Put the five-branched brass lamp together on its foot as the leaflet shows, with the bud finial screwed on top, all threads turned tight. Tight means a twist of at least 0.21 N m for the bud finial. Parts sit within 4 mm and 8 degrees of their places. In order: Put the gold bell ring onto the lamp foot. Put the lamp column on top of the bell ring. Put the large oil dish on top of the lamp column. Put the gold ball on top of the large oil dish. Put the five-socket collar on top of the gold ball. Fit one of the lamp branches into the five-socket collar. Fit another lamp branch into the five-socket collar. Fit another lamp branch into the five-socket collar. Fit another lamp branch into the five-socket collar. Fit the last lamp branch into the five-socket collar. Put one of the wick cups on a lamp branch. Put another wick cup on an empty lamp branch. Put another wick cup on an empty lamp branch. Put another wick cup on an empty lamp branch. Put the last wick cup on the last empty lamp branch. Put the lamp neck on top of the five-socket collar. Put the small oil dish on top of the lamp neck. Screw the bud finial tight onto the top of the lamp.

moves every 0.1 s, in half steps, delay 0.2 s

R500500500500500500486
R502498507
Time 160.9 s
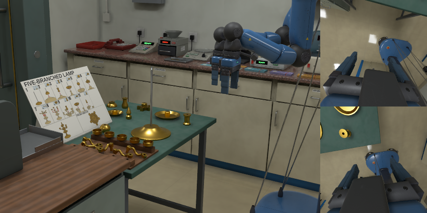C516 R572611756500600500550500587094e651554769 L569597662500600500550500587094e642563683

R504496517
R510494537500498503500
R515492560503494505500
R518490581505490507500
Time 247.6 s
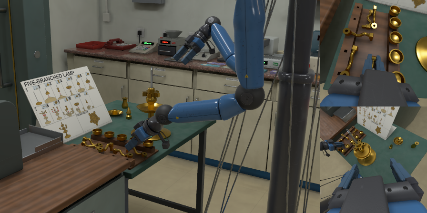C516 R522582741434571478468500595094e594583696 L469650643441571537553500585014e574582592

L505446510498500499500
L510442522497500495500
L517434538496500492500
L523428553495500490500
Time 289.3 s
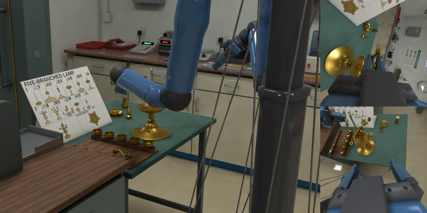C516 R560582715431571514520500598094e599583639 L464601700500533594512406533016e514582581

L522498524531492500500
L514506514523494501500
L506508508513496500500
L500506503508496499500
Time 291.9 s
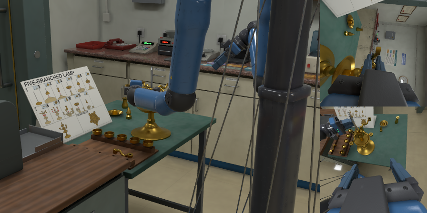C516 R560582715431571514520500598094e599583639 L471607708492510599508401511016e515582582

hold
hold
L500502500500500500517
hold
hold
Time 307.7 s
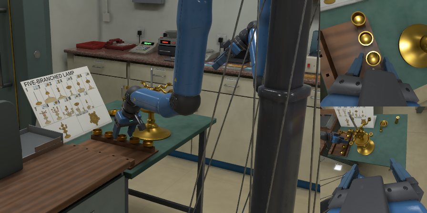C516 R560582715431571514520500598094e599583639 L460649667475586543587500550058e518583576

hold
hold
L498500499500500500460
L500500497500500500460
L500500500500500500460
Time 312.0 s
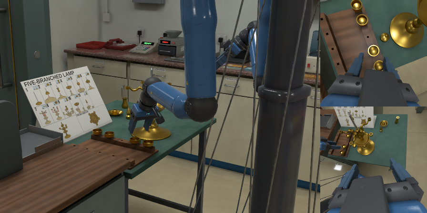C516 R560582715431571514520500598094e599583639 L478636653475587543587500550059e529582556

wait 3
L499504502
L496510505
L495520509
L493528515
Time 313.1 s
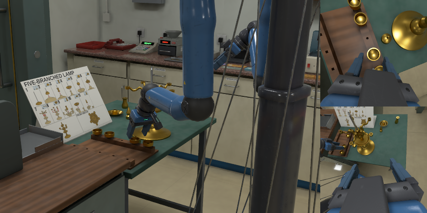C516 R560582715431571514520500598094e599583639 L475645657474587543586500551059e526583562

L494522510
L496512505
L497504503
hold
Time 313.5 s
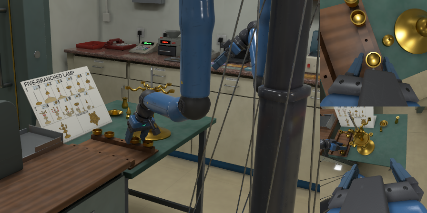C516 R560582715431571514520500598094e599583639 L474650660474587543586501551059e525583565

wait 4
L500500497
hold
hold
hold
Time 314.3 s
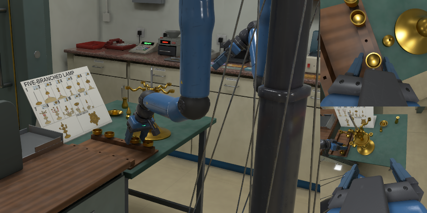C516 R560582715431571514520500598094e599583639 L474651659474587543586501551059e525583565

L500500500500500500460
L500500500500500500460
L500500500500500500460
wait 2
L500498500500500500460
L500498500500500500490
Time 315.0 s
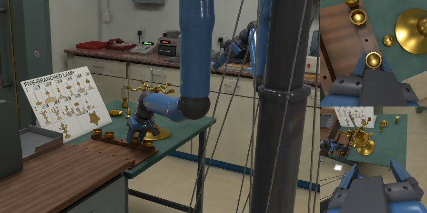C516 R560582715431571514520500598094e599583639 L473651660474587543586501551040e525583565

L500500500500500500490
L500496500502502501490
L502488501503502500500
L502476501
L502460501
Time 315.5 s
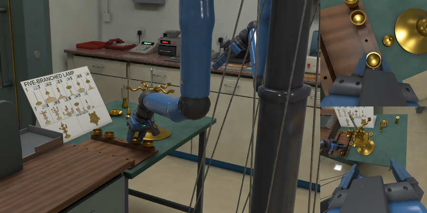C516 R560582715431571514520500598094e599583639 L474650660475586544587500550040e525583564

L505442497500502500500
L513426488500506500500
L523412483500508500500
L528402482500508500500
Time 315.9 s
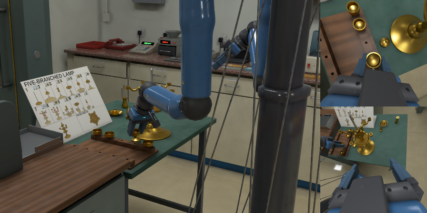C516 R560582715431571514520500598094e599583639 L475637659476586544588500548040e526583562

L530400489500508500500
L531398500500510500500
L530402517498512499500
L523406538498514499500
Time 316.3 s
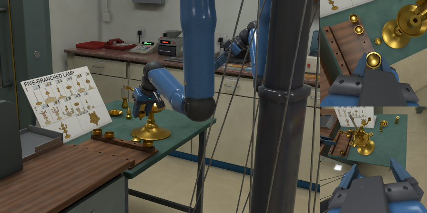C516 R560582715431571514520500598094e599583639 L482616656478586546591500543040e527582558

L515420557500514500500
L509436576500514500500
L501454585500512500500
L494472581500512500500
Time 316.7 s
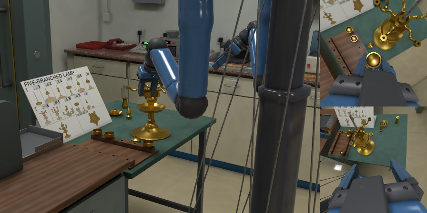C516 R560582715431571514520500598094e599583639 L485598668483586548594500533040e521583573

L493490564500508500500
L495500543501506498500
L496502523
L498504509502502501500
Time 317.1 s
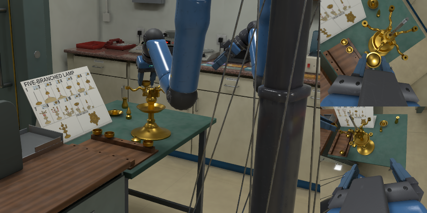C516 R560582715431571514520500598094e599583639 L484595682487587548596500527040e516581587

hold
hold
hold
hold
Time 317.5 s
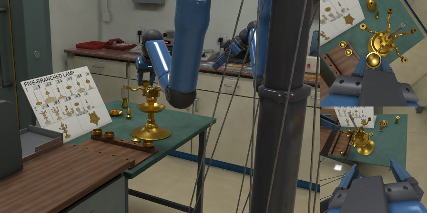C516 R560582715431571514520500598094e599583639 L484596683487586549597500526040e516581588

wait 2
L500500500
L498504499503500500500
L500506497504500498500
L501506496504500498500
L500506497504500498500
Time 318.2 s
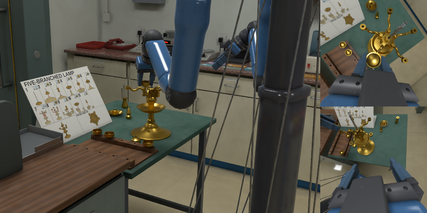C516 R560582715431571514520500598094e599583639 L484596683487586550597499526040e516582586

L498508499503500500500
L500508500
L502508501
L500510500
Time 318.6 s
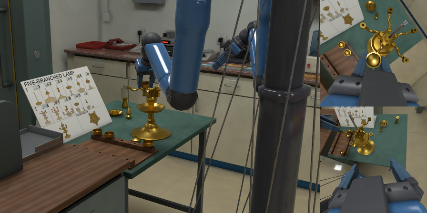C516 R560582715431571514520500598094e599583639 L483598683488585552597498526040e517582584

L500510500
L500510500
L502512501
L500512503
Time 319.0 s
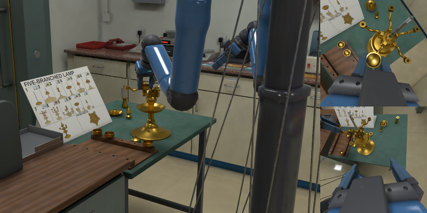C516 R560582715431571514520500598094e599583639 L483600683488585552597498526040e517582584

L500508503
hold
hold
L500500500
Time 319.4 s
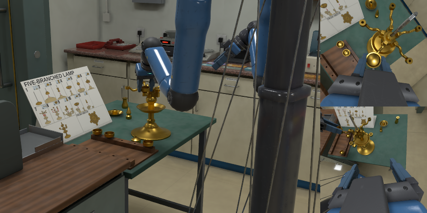C516 R560582715431571514520500598094e599583639 L483602683488585552597498526040e517582583

hold
hold
hold
L500500500500500500518
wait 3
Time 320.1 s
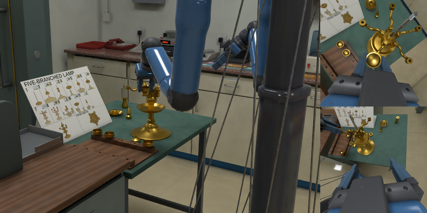C516 R560582715431571514520500598094e599583639 L483602683488585552597498526040e517582583

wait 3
L500498500
hold
hold
L501494496
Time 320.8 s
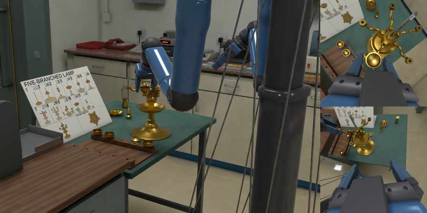C516 R560582715431571514520500598094e599583639 L483602683488585552597498526058e517582583

L502486491
L506474484
L507466477
L503466471500498500500
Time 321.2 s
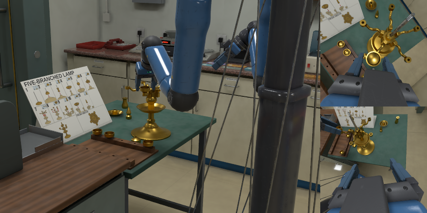C516 R560582715431571514520500598094e599583639 L484599681488585552597498526058e517582583

L497476466500496500500
L486490451497494500500
L474502438497490500500
L458520435498488499500
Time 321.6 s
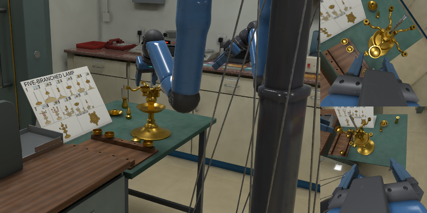C516 R560582715431571514520500598094e599583639 L483594673486585551596499528058e518583579

L448540440497486500500
L441560458497486500500
L437574475499486502500
L434582494499486502500
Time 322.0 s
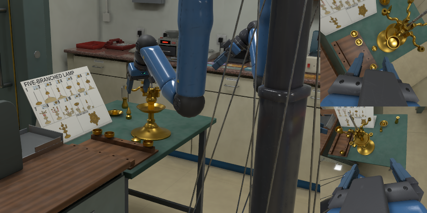C516 R560582714431571514520500598094e599583639 L473602661482586548593499537058e522583570

L437586509497488500500
L442586522497490500500
L447586528499490502500
L456576533499492502500
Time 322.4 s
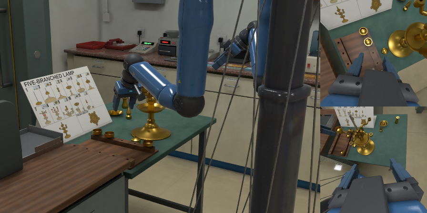C516 R560582715431571514520500598094e599583639 L459621662478587545589499546058e520583573

L464564533499494502500
L476546525
L489528517502498501500
L496512507
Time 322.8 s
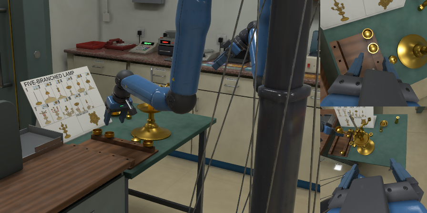C516 R560582715431571514520500598094e599583639 L451635668475587543587500550058e515583579

L500502503
hold
hold
hold
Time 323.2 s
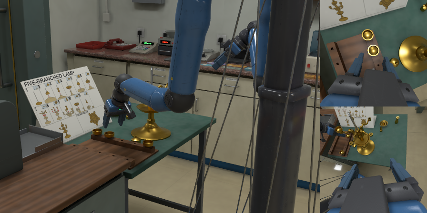C516 R560582715431571514520500598094e599583639 L450637669475586544587500550058e514582580

L500500500
hold
L499504502
L496510505
L494518510
L490526515
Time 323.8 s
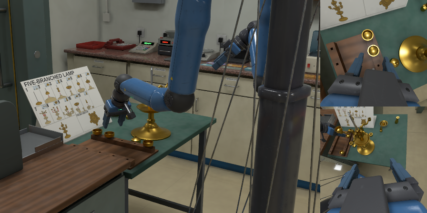C516 R560582715431571514520500598094e599583639 L450638669475586544587500550058e514582581

L489534519498500499500
L488540521
L489536519
L490530515
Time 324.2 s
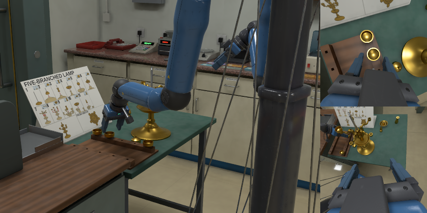C516 R560582715431571514520500598094e599583639 L447645673475587543587500550058e510581585

L494522510
L498512506
L499504502
hold
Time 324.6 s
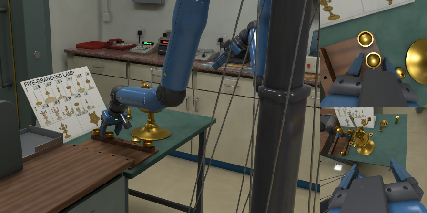C516 R560582715431571514520500598094e599583639 L446650676475587543587500550058e508580589

L500500500
hold
L500500500500500500460
L500498500500500500460
L500498500500500500460
hold
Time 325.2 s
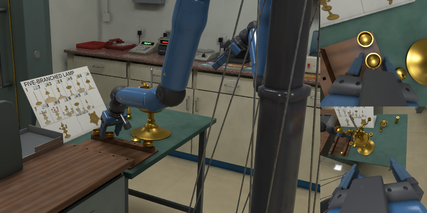C516 R560582715431571514520500598094e599583639 L446651676475587543587500550058e507580589

L501500498500500500460
L500500500500500500490
L500500500500500500490
L501494498500500500490
L501484498
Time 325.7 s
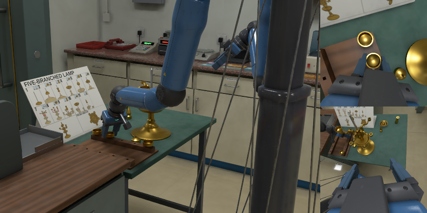C516 R560582715431571514520500598094e599583639 L446650676475587543587500550040e507580589

L503468500
L503450500500500503500
L502428501
L502408504
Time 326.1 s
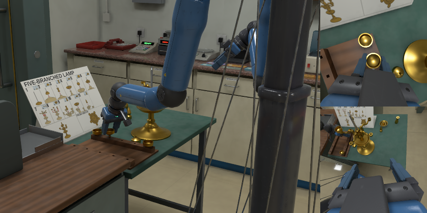C516 R560582715431571514520500598094e599583639 L446644676475587543587500550040e509581587

L505398510
L507396516
L512398526
L517400535
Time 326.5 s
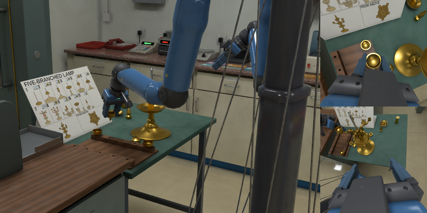C516 R560582715431571514520500598094e599583639 L447623678474586543587501550040e509581588

L525408548
L532416558
L538432569
L542446577
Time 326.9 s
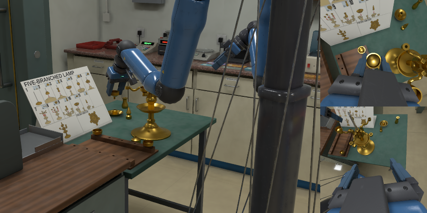C516 R560582715431571514520500598094e599583639 L453603687474587543586501550040e506578597

L542466575501500498500
L535482564
L525496545
L516502527
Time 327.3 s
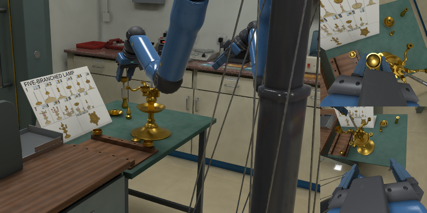C516 R560582715431571514520500598094e599583639 L461595703475587543586500550040e505573609

L507504511
L503506503500500500500
hold
hold
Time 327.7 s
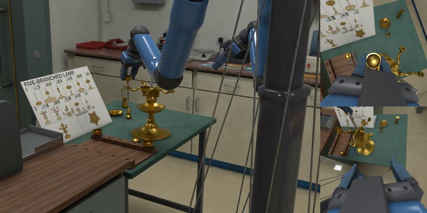C516 R560582715431571514520500598094e599583639 L463596707475587543586500550040e506572611

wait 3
L498500499
L497502500501500496500
L496506499502500494500
L496506499502500494500
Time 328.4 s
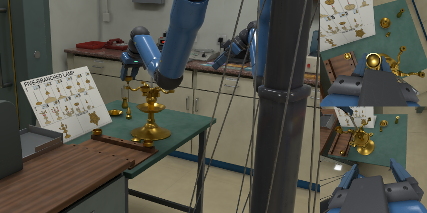C516 R560582715431571514520500598094e599583639 L463596707475587543586500550040e506572611

L498506499501500496500
L500506500
L500508500
L500508500
